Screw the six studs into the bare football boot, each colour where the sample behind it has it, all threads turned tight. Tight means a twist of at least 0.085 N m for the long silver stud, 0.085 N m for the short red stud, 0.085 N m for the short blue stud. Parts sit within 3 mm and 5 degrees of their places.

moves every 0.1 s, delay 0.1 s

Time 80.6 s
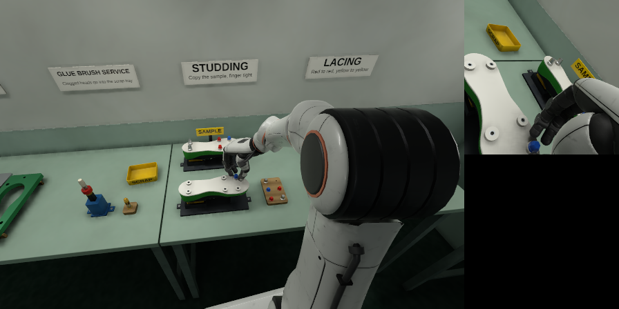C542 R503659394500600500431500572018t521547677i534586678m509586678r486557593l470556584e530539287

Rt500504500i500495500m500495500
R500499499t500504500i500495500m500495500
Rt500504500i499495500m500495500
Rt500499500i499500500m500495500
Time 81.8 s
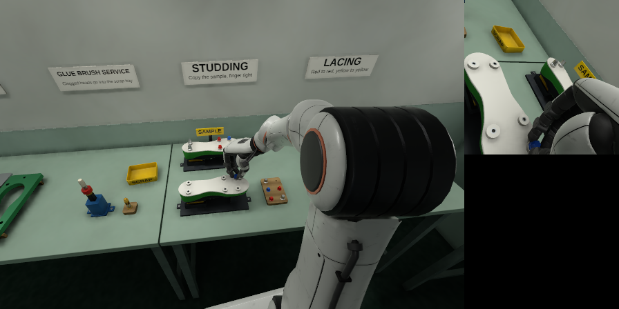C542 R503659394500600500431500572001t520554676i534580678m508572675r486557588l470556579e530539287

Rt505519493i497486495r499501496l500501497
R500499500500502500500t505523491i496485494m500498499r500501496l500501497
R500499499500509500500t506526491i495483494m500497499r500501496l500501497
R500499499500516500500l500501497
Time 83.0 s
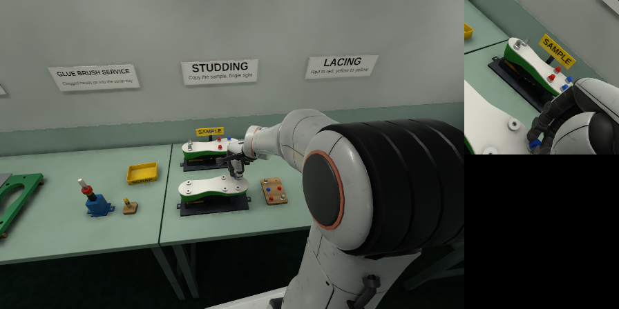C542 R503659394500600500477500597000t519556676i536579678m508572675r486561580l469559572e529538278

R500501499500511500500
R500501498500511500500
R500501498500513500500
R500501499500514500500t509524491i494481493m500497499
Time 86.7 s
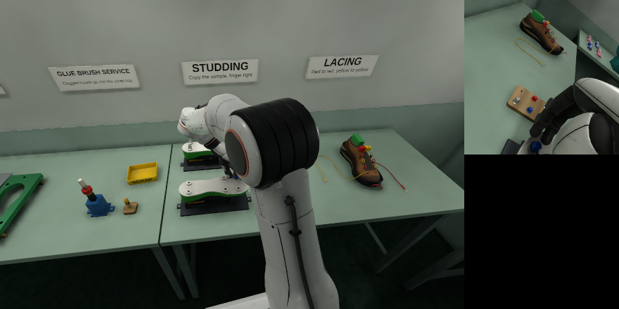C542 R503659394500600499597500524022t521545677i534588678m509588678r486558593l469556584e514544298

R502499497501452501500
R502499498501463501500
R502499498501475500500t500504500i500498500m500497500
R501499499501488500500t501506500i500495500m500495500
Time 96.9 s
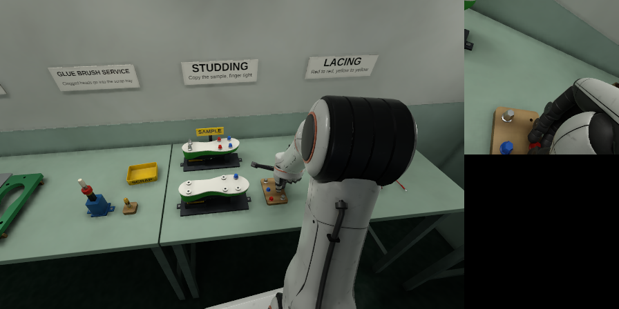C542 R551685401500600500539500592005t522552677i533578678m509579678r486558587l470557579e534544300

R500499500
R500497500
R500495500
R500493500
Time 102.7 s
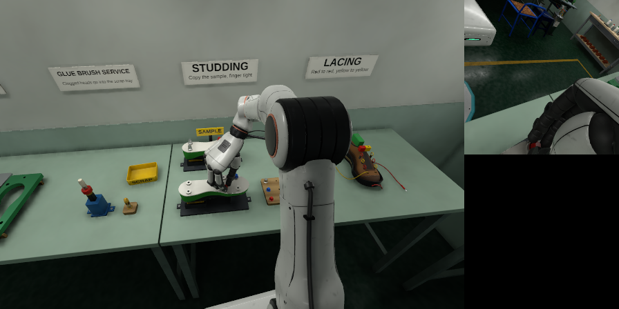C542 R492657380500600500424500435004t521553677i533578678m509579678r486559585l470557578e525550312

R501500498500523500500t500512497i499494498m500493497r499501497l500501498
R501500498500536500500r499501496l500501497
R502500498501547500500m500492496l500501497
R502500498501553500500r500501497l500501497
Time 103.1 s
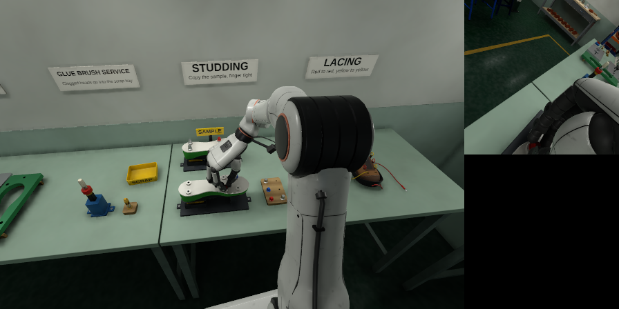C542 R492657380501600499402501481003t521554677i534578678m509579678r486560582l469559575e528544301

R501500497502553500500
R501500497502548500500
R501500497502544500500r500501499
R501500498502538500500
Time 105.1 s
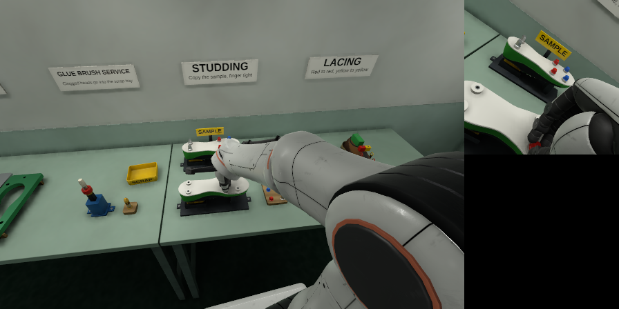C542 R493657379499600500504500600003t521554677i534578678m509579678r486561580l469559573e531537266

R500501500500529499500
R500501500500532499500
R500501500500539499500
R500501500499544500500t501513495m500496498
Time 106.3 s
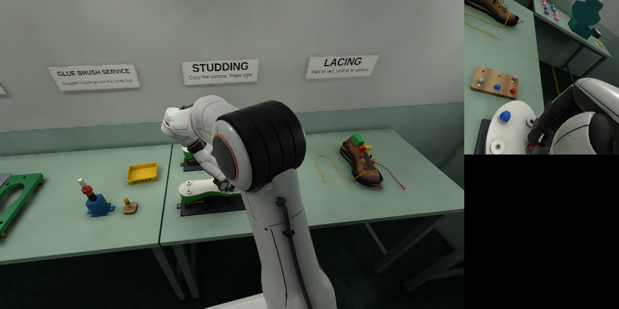C542 R492657379501600502586500449002t522554676i534578678m509576677r486561580l469559573e507551308

R502501500498553501500
R502501499499553502500
R502501499500552502500
R502500500500551502500t500511497
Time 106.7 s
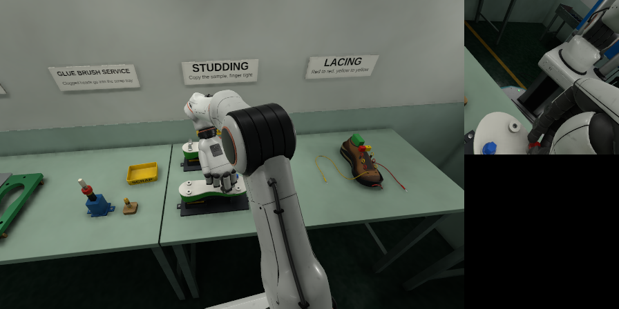C542 R492657379502600500524500403002t522554676i534578678m509576676r486561580l469559573e511557319

R502500500500542502500t500505499i499498500m500498500
R501500500501530502500t500499500i500501500m500501500
R501500500501517502500
Rt500498500i500502500m500502500
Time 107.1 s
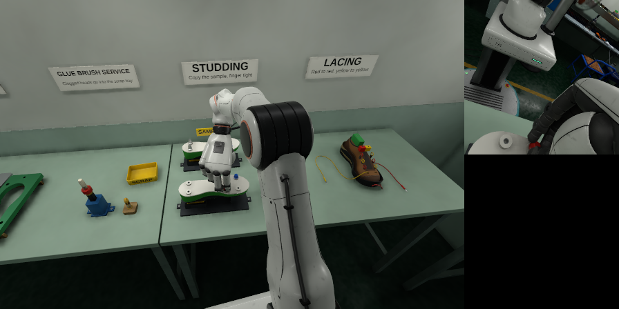C542 R492657380501600500477500403004t522552677i534579678m509577676r486561580l469559573e517556320

Rt500498500i500503500m500503501
Rt500496500i500504500m500505501
Rt500494500i500509500m500511502r500499502l501497504
Ri500509500m501513502r500497509l500498504
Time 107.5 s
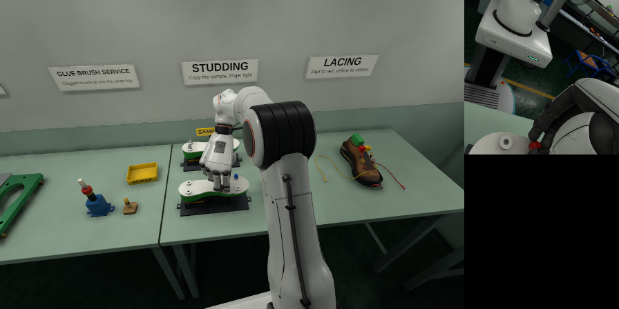C542 R492657380500600500477500403014t522548677i534584678m508582677r486560580l469559573e517556320

Ri500505500m501508501r500498506l501498508
Ri499500500m500501500r500499504l501499505
Ri500498500r500500503
R501499499500493500500i500499500l500500502
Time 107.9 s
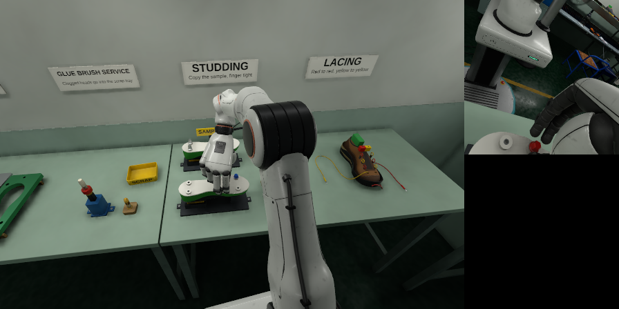C542 R492657380500600500477500403022t522545677i533588678m509589678r486558588l469556581e517556320

R501499499500481500500r500500503l500500502
R500500498500467500500r500500503l500500502
R499500498500454500500r500500503l501500502
R499500498500448499500r500500503
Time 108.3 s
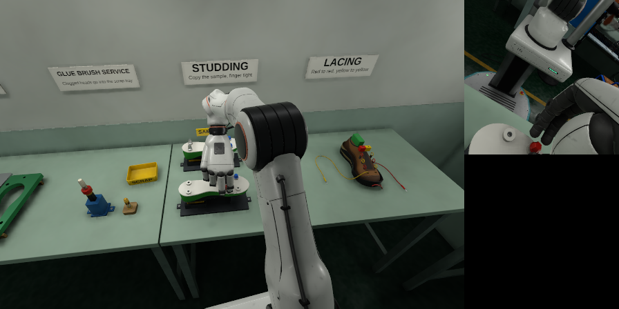C542 R493658379499600500522500403022t522545677i534588678m509588678r486558592l469556583e512557319

R499499499500445498500r500499502l501499502
R500499499500445498500
R500499499500445499500
R500499498500446499500
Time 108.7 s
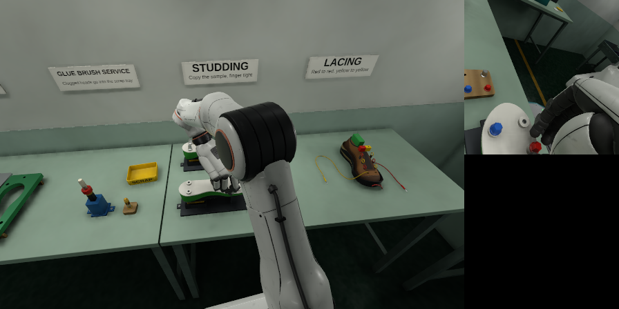C542 R493658379499600500587501450022t522545677i534588678m509588678r486557594l470555585e507551309

R500498498501445499500
R500498499501445499500
R501498499501445500500
R501499498500446500500
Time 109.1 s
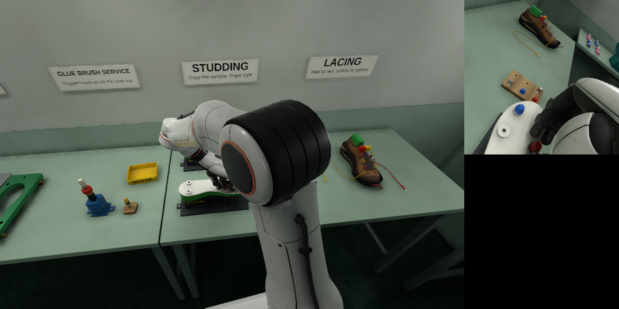C542 R493658380500600499595500530022t522545677i534588678m509588678r486557594l470555585e513542291

R500499497501448500500
R500499498501448500500
R501498498501450501500
R501498498501456501500
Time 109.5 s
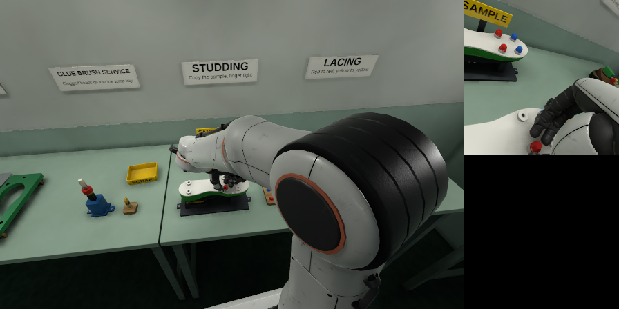C542 R492658379501600498548501588022t522545677i534588678m509588678r486557594l470555585e526537274

R501498498501465501500
R501499499501473501500
R501499500501475501500
R501499499501479501500
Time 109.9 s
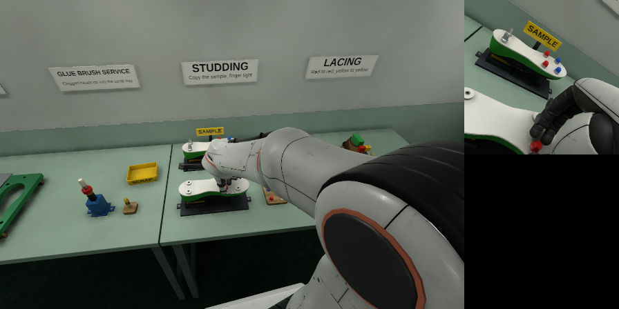C542 R492658379501600499503501600022t522545677i534588678m509588678r486557594l470555585e530537267

R501498500501484501500
R501499500501486501500
R502499500500487501500
R502499500500489501500
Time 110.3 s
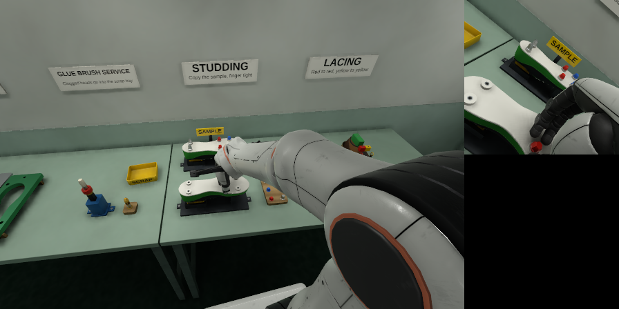C542 R492658379501600499479501598022t522545677i534588678m509588678r486557594l470555585e531537266

R501499500500489501500
R501500500500489500500
R500500500500488500500
R500500499500487500500
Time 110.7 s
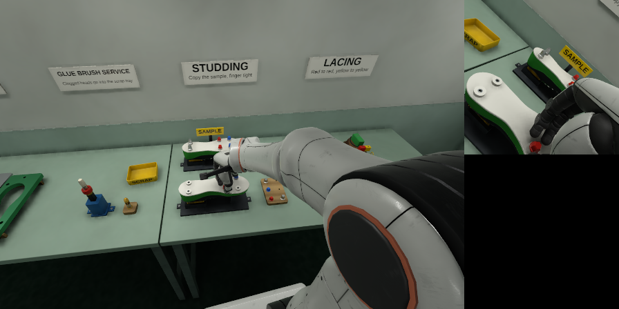C542 R492658379501600499463501593022t522545677i534588678m509588678r486557594l470555585e530537267

R500499499500487500500
R501499500500485501500
R501499500500482501500
R501499501500480500500
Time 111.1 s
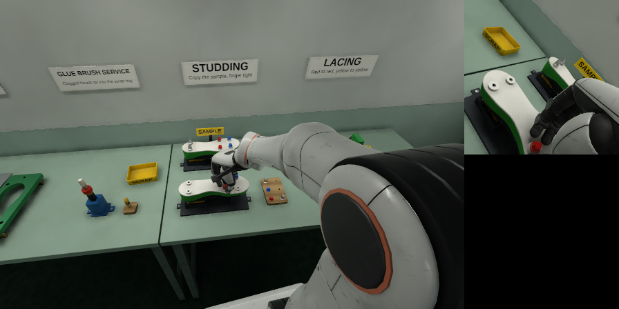C542 R492658379500600500443500582022t522545677i534588678m509588678r486557594l470555585e530537270

R501499500500476500500
R501500500500472501500
R501500500499468501500
R501500500499461500500
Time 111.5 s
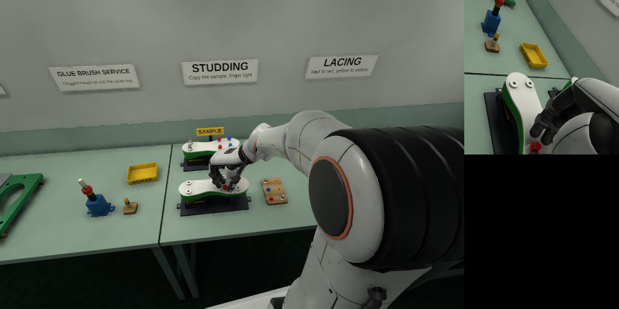C542 R492657379500600501414500552022t522545677i534588678m509588678r486557594l470555585e529538280

R501500500499454500500t500502500i500499500
R502501500499450500500t500505500i500495500m500496500
R502501500498449500500t500505500
R502501499498457499500t500505500i500494500m500495500
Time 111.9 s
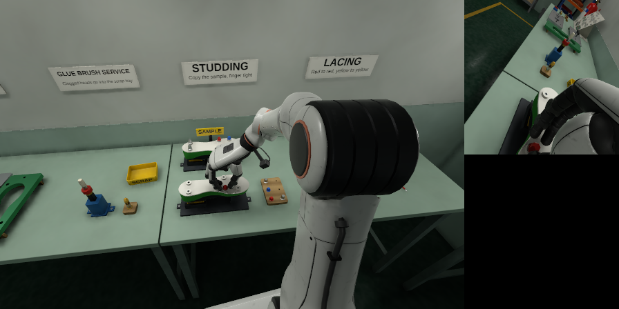C542 R492657379499600502402500483014t522549677i534584678m509585678r486557594l470555585e529543299

R501501500498469499500t500505500i500494500m500495500
R501501499498483499500t499500500i500494500
R501501499498493499500i500494499m500495500
Ri500499499m500495500
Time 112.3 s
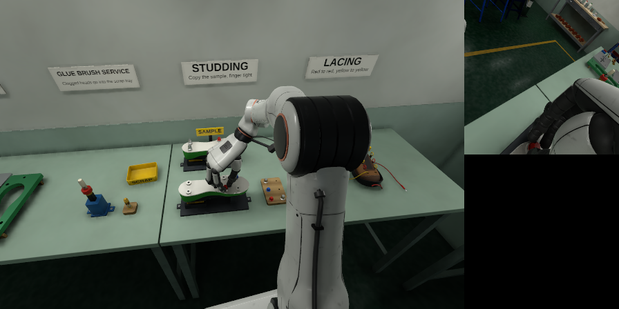C542 R492657379500600500411500454008t522550677i534578678m509580678r486557594l470555585e527547307

Rm500495500
Rt500504499i499498500m500500499
R501499499500508500500t500508498i499496499m500499498r500500498l500501498
R501499498500519500500t501510497i499495499m500498498r500500496l501500496
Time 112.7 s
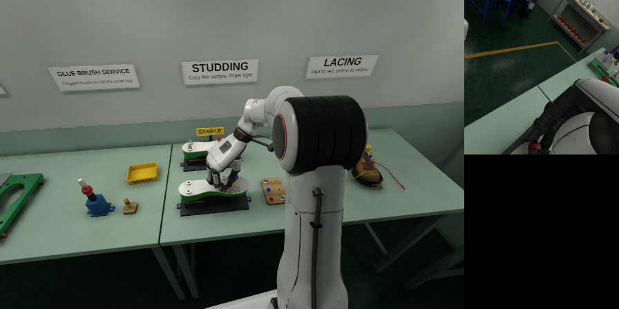C542 R492658379500600500409500458006t521551677i534577678m509578677r486557593l470555585e527547307

R501499498501534500500m500497499r500500496l501501496
R501499498501546500500t502509497i499495498m500496498r500500496l501501496
R501499498501550500500t502510497m500495498r500500496l501501496
R500499498501549500500t502511497r500500496
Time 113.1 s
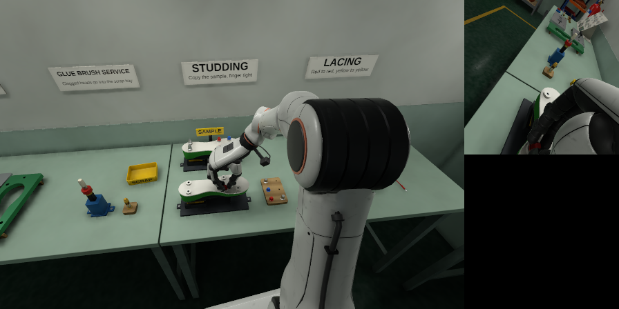C542 R492658379500600499402501518004t520552676i534576678m509578677r486557588l470557579e529540291

R500498498502545500500r499501496l500501497
R500498498502537500500t503510497r499501496l500500497
R500498498502531500500r500501496l500501497
R500499499502527499500
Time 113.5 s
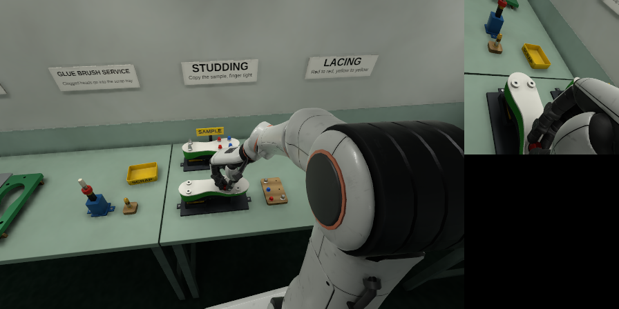C542 R492658379500600499428501569004t520553676i534577678m509578678r486558583l470557575e529537275

R500499499501523499500i498494498r500501497l500501498
R500498499501520500500
R500499499501517500500t504510497r499502498l500501498
R500499499501515499500
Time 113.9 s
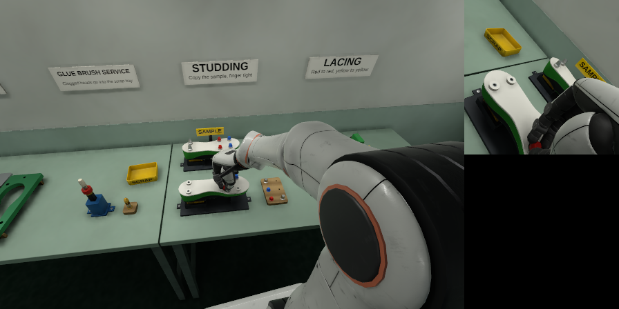C542 R492658379499600499453501588003t520553676i534577678m509578678r486559580l469558573e530537268

R500499500501513499500
R500499500501512500500m499495497r500502499
R500499500500512500500
R500499499500511500500
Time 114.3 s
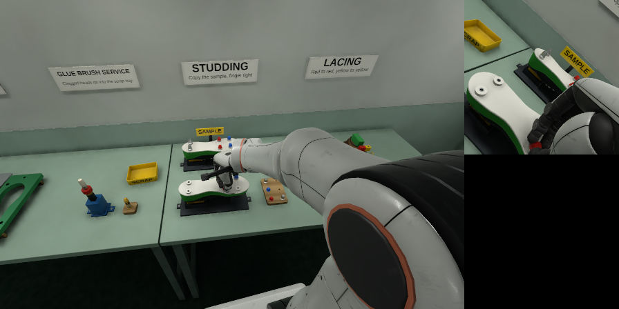C542 R492658379500600500471500596003t520553676i534577678m509578677r486561579l469559572e530537266

R500499499500511500500
R500499499500512500500
R500499500500514500500
R500499500500515499500
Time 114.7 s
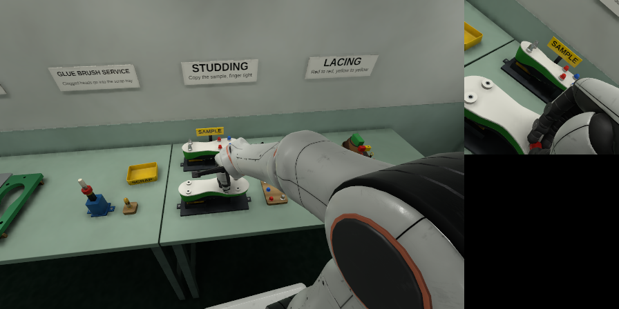C542 R492658379499600500489500599003t520553676i534577678m508578677r486561579l469559572e531537266

R500499501500517499500
R501499501500522500500
R501499500500526500500
R500499500500529499500
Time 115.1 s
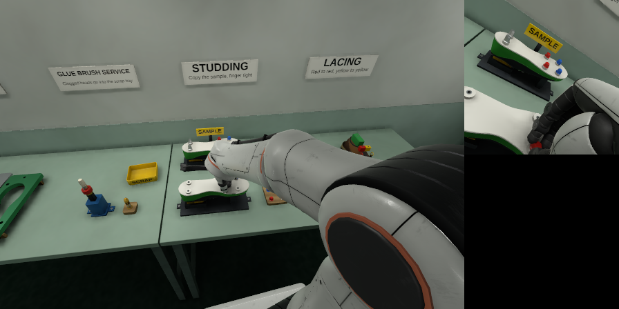C542 R492658379499600500520500598003t520553676i534577678m508578677r486561579l469559572e530537268

R500499501499537499500
R501499500499544499500
R501499500499549499500
R501499500499552499500
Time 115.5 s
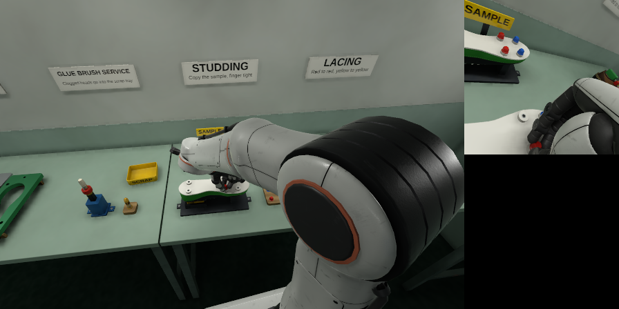C542 R493658379499600501574500568003t521553676i534577678m508578677r486561579l469559572e521538280

R501500500499555499500t505509498i498493498m500495498
R501500499498556500500
R501500498498555500500
R501500498498554500500
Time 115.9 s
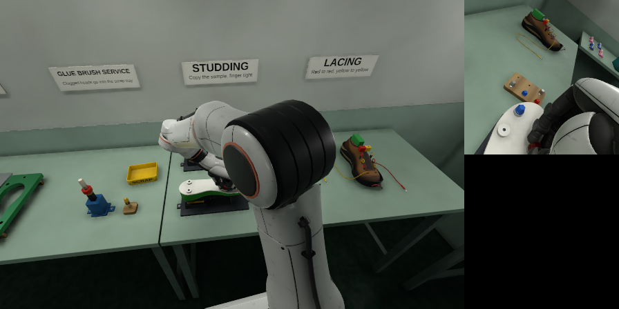C542 R493658379500600501600500492004t521552676i534577678m508578678r486561579l469559572e509546299

R501500499499554501500
R501500499499555501500
R502500499499555501500
R502500498499555502500
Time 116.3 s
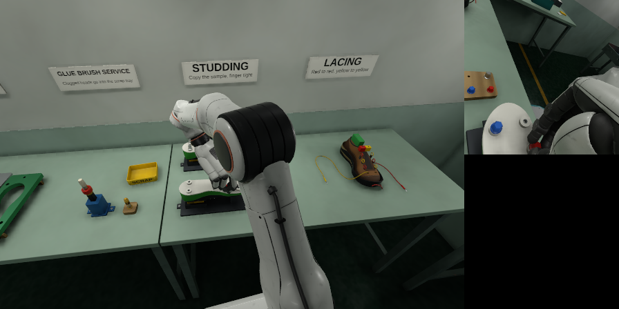C542 R493658379502600501562500421004t521552677i534576678m508577678r486561579l469559572e508555315

R502500498499554502500t501511497i499495498m500496498
R502500499499553502500t501510497m500497498
R501499500500543503500t501504499i500498499m500498499
R501499499500531503500t502499500i499500500m500499500
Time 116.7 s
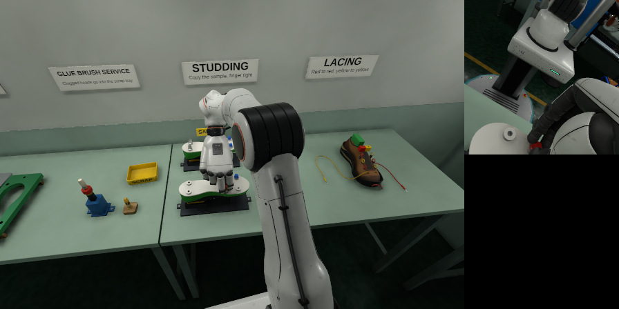C542 R493658379502600500492500400003t519553676i534577678m509579678r486561579l469559572e515557320

R501499499500518502500t502498500i500501500m500500499
R500499499t502497500i500502500m500501500
Rt501497500i500502500m500502500
Rt500496500i500504500m500504500
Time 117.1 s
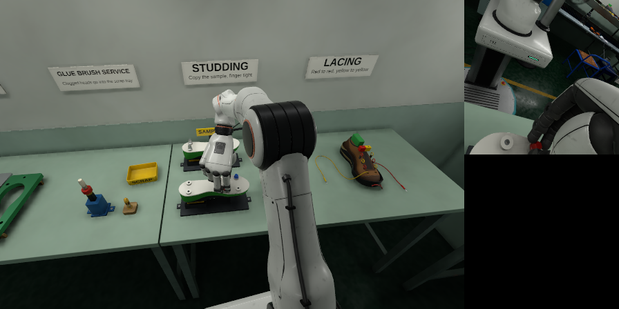C542 R493658379501600500476500403008t521550676i534578678m509580678r486561579l469559572e517556320

Rt500494500i500511500m500509500r500498506l501498505
R500499499t500496500i500512500m500509500r500498505l500498504
Rt500498500i500508500m500505500r500497510l501498508
Ri500501500m500501500l500499504
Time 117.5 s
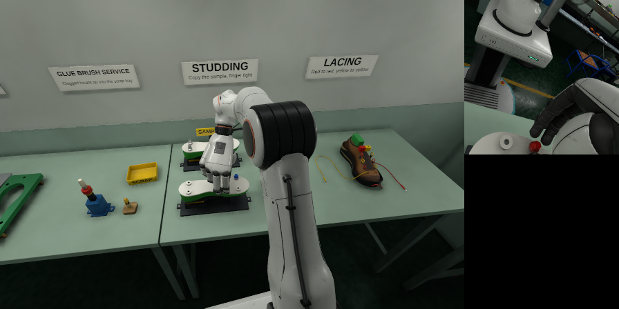C542 R492658379500600500476500403024t521545676i534590678m509589678r486558585l469557577e517556320

R501499499500492500500i500498500m500499500r499500505
R501499499500481500500r500500503l500500502
R500500499500467500500i500499500r500500503l501500502
R499500499500455500500l501500502
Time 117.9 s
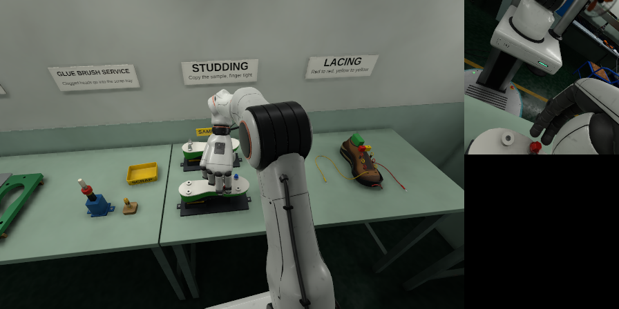C542 R493658379500600500503500400022t521545676i534588678m509588678r486557592l469556581e514557320

R499499498500448499500r500500502l501500503
R500499498500446499500
R500499499500445499500
R500499499500445499500l500499501
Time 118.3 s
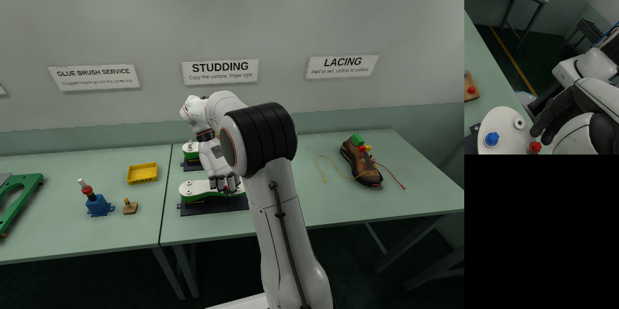C542 R493658379499600500574501433022t521545676i534588678m509588678r486557594l470556584e508553312

R500498499500446499500
R500498498501445499500
R500499498501446499500
R500499498501446499500
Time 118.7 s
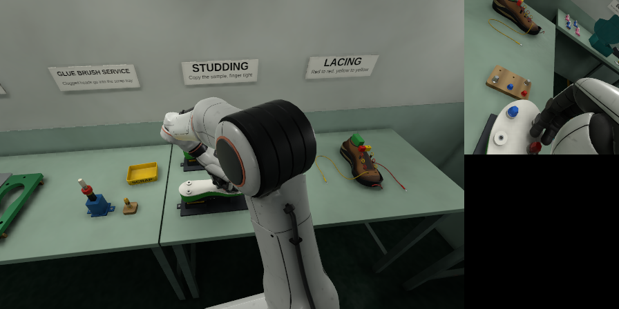C542 R493658379499600499600501508022t521545676i534588678m509588678r486557594l470555585e511544296

R501498499501446500500
R501498498501445500500
R501498498501449500500
R500499498501450501500
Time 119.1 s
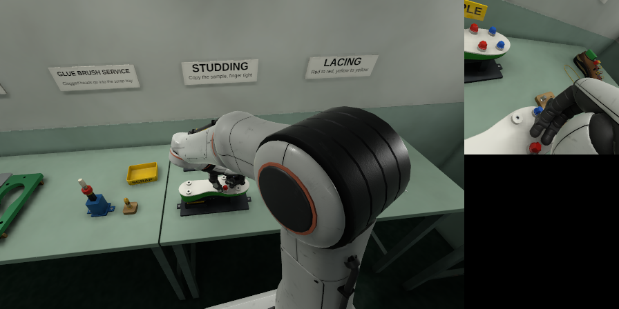C542 R493658379501600499563501578022t521545676i534588678m509588678r486557594l470555585e523538278

R501499498501457501500
R501499498501465501500
R501498499501471501500
R501498499501475501500
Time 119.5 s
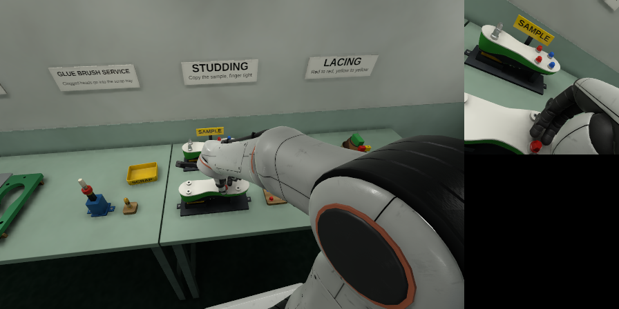C542 R493658379501600499512501599022t521545676i534588678m509588678r486557594l470555585e530537268

R501499499501479501500
R501498500501483501500
R501499500500486501500
R501499500500488501500
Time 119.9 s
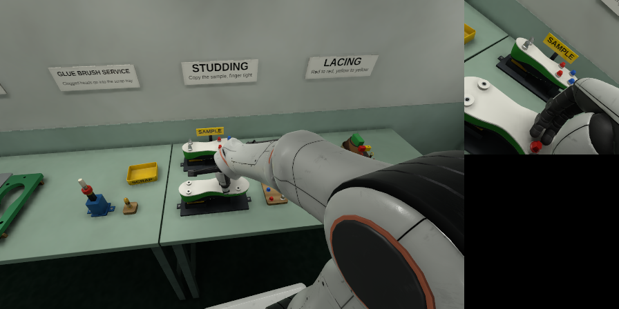C542 R492658378501600499484501599022t521545676i534588678m509588678r486557594l470555585e531537266

R501499500501488501500
R501499500501488501500
R501499500500489500500
R501500500499489500500
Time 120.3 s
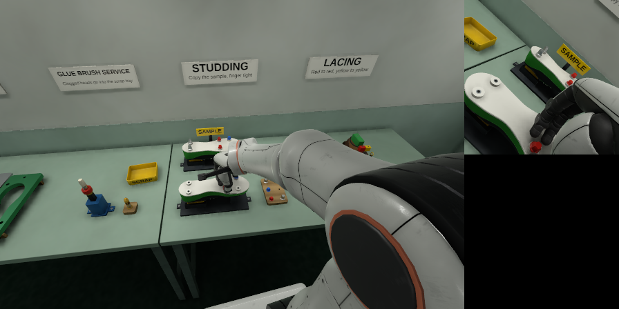C542 R492658379501600500467500594022t521545676i534588678m509588678r486557594l470555585e531537266

R501500500500488500500
R500500500500487501500
R500499500500485501500
R500499500500482500500
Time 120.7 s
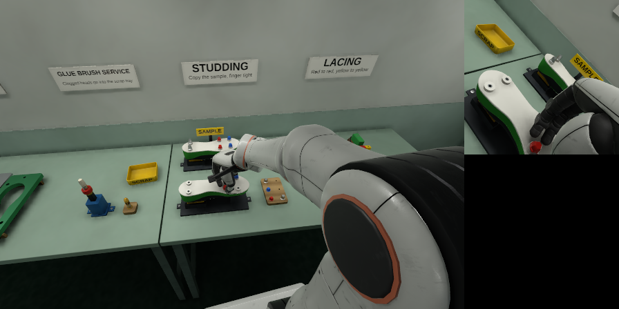C542 R492658379500600500449500586022t521545676i534588678m509588678r486557594l470555585e530537269

R501499500500479500500
R501500500500475501500
R501499500500472501500
R501499500499468500500
